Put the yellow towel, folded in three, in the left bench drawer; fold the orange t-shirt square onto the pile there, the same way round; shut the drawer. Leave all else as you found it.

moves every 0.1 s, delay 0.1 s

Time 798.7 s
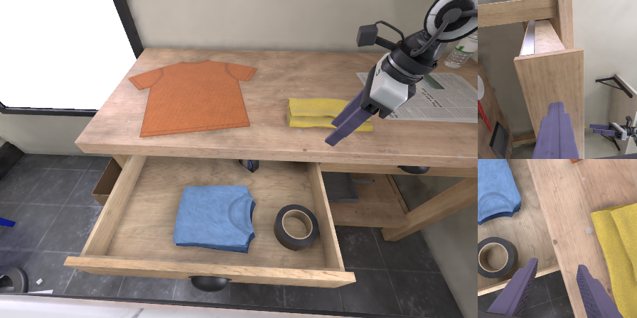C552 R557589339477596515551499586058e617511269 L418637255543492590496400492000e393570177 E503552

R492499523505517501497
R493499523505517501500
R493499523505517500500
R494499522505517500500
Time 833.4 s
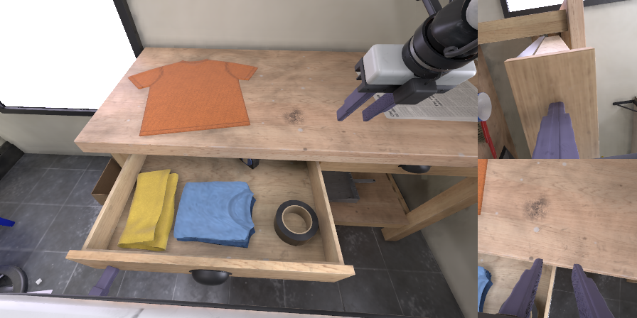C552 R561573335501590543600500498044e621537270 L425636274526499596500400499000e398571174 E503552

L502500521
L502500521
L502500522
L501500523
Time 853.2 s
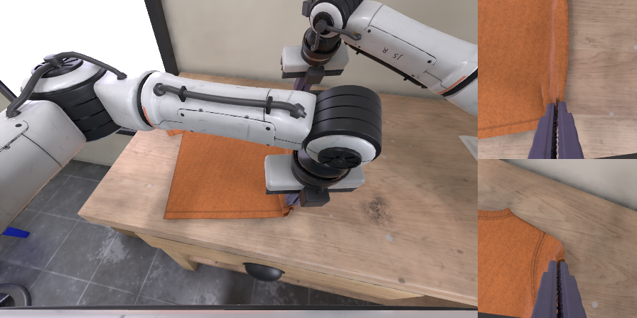C552 R541588374506590542600493499003e591541296 L527600299506598521600494500004e450539303 E500552

R477485500500500497500 L494494500500500497500
R475486500500500497500 L494495500500501497500
R476489500500500497500 L493497500500501497500e487497500
R476493500500500497500 L493498500500500497500
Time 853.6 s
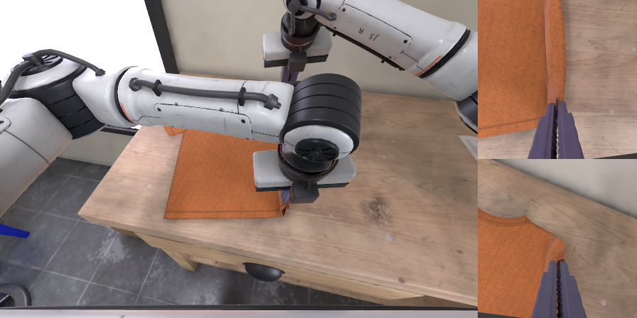C552 R531581374510590542599489499003e581537300 L525597299511597521599489499004e445539304 E500552

R477499500500500497500 L494499499500500497500
R478505500500500496500 L494501500499500497500
R478506500501500496500 L494501501499500496500
R477509500501499496500 L493502499500500496500
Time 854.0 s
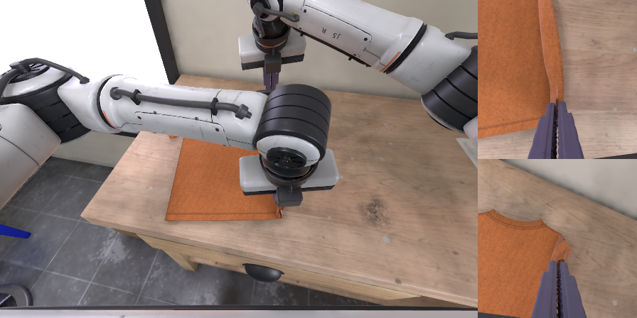C552 R522582374514590542599485499003e570536303 L522599299515597521599485499004e439542304 E500552

R479511500500499497500 L493502500500500496500
R481513500500500497500 L494502500500500497500
R483513500501500497500 L495502500500500497500
R485513500501500497500 L496503500500500497500
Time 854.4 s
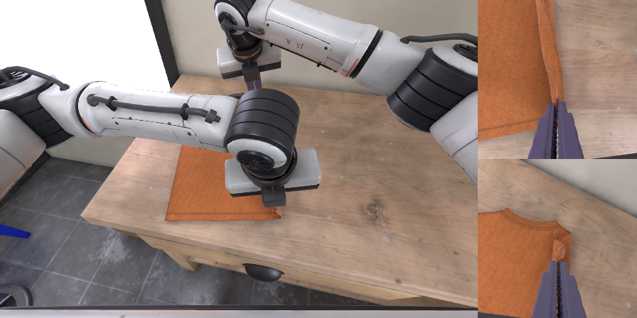C552 R512587374520589542598478500003e559537303 L519600299521596521598478500004e432544304 E500552

R487513500500500497500 L497503500500500497500
R489512500500500497500 L496503500500500498500
R490512500500500498500 L497503500500500498500
R491512500500500498500 L497503500500500498500
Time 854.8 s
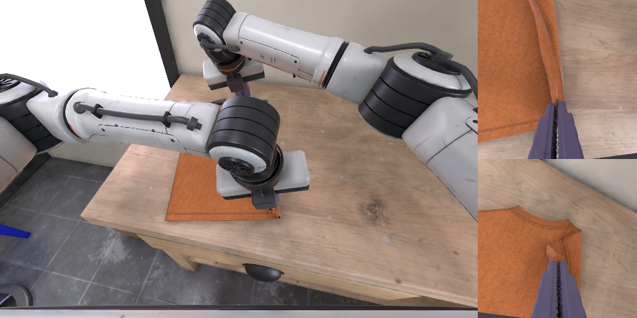C552 R506592374523588542597475500003e551539303 L518601299525595521597475500004e428546303 E500552

R492512500 L497503500500500498500
R493512500500500498500 L498504500500500498500
R494512500500500498500 L499504500500501498500
R494511500 L499503500500501498500
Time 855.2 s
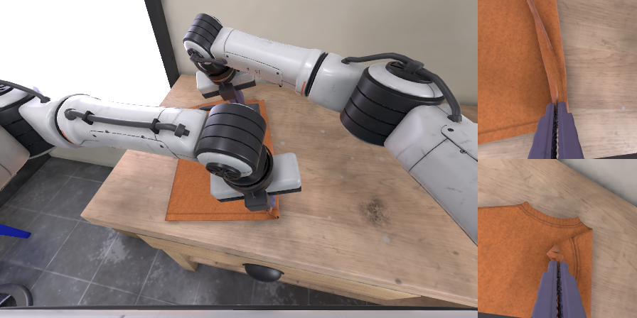C552 R502598375526587542596471499003e545541302 L516603299528594521596472500004e425547302 E500552

R496510500500500499500 L498503500500500498500
R497510499500500498500 L499503500
R499506500
hold
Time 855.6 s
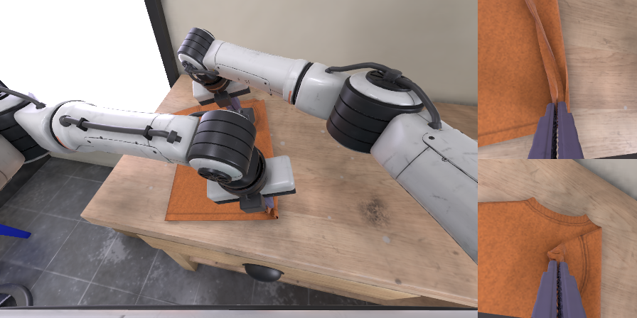C552 R500603374528586542595469500003e541543301 L515604299530593521595470499004e422549301 E500552

L500500500
hold
hold
hold
R498501500 L497500500
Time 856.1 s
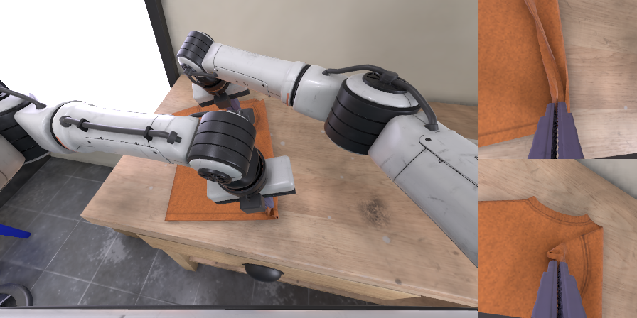C552 R500603374528586542595469499003e541543301 L515604299530593521595470499004e422549301 E500552

R495501500 L495501500
R494501499 L494501500
R496501500 L494501500
R498501500 L496500500
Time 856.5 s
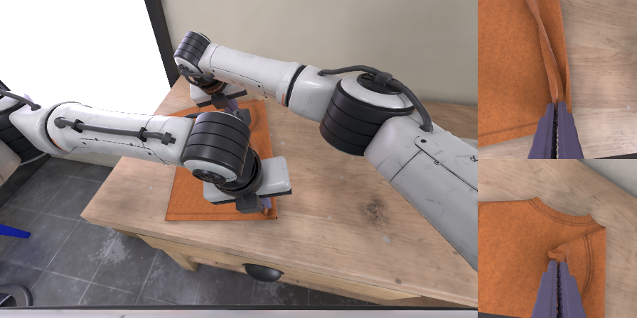C552 R498604374528586542595469499003e539543300 L514604299530593521595469499004e420549301 E500552

R498501500500500501510 L497500500500500500510
R498500500500500502506 L498500500500500502506
R499499500500500503516 L499499500500500503515
R500498500500500504500 L501498500500500504500
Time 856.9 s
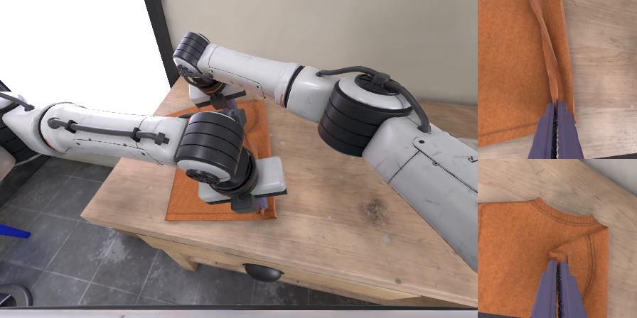C552 R497604374527587542595470499013e538543300 L512605299529593521596471499004e420549301 E500552

R501498500500500505516 L501498500500500506526
R501499500500500507500 L500499500500500506500
R501499500500500507511 L500499500500500507527
R501498500500500507500 L501498500500500507500
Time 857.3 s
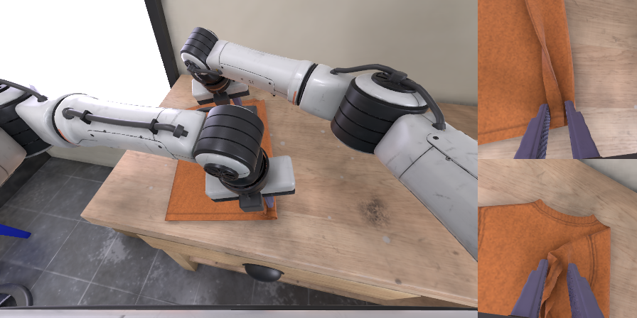C552 R497603374520588542598478499029e544544302 L512604299522595521598478499030e425546302 E500552

R501498500500500507510 L502497500500500507510
R502498500500500507500 L501498500500500507500
R502499500500500507503 L501499500500500507503
R501500501500500507500 L501499500500500507500
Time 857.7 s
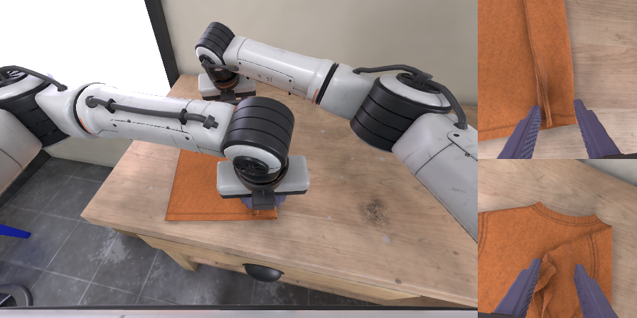C552 R498602374511590542599489499050e552545303 L513603299511597521599489499050e433543304 E500552

R501501500499500507500 L500500500500500507500
R501502500499500507500 L500501500500500507500
R500502500500500508500 L500502500500500507500
R500503500500500508500 L500503500500500508500
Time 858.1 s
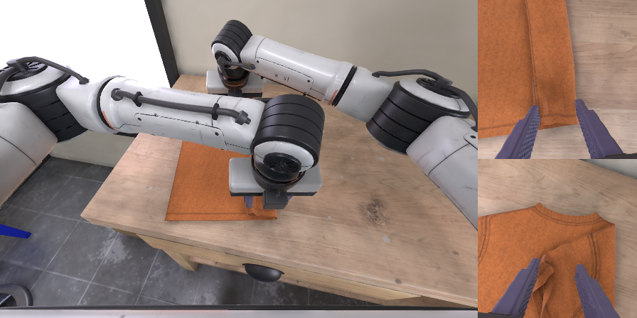C552 R498603374501591542600499499053e559547303 L513603299500598521600500499053e440541304 E500552

R500504500500500507503 L500503500501500507503
R500504500500500506500 L500503500501500507500e516495499
R500504500500500506500 L500504500500500506500e514491499
R500503500
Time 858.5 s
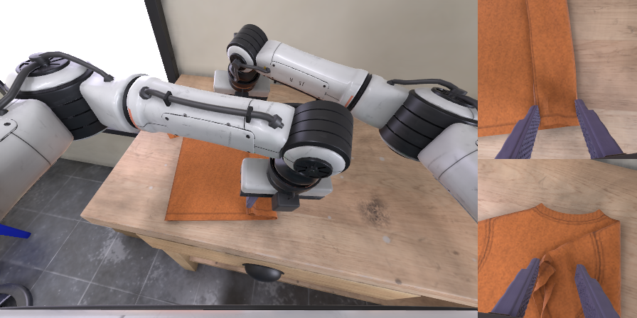C552 R499604374491590542599510499056e565549302 L513604299489597521599511500053e447538304 E500552

L500500500500500501500
hold
hold
hold
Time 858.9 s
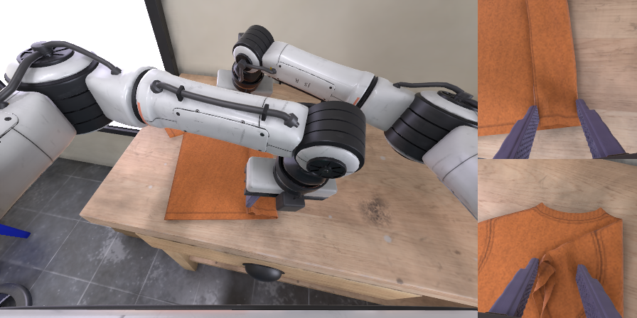C552 R498604374488590542599513499056e567550302 L513604299486597521599514499056e450536304 E500552

hold
R497500499
R494501499 L499499500
R493501500 L498498500
R494500500 L497497500
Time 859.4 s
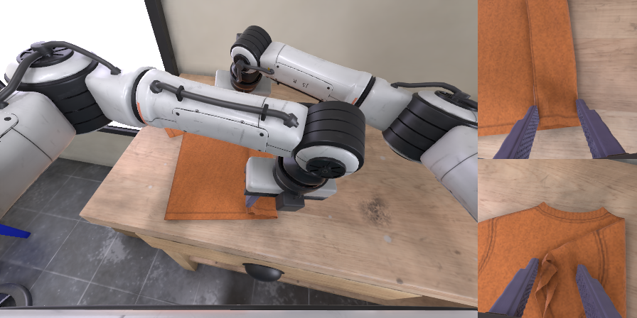C552 R497604374488590542599513499056e566550302 L513604299486597521599514499056e449536304 E500552

R493500499 L496497499
R492500499 L495497500
R492499499 L494496500e492494501
R492499499 L493495500500500499497e490490501
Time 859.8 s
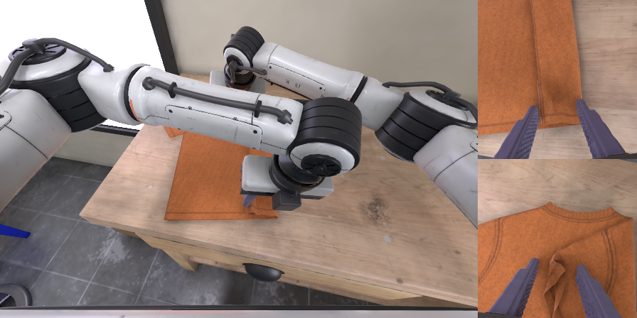C552 R494604374488590542599513499056e563550302 L511602299486597521599514499056e448535304 E500552

R491498499 L491493501e487491501
R491498499 L488492501501500499500e487492500
R491498499 L485490502501500498500e482494500
R490498499 L483488502501500498500
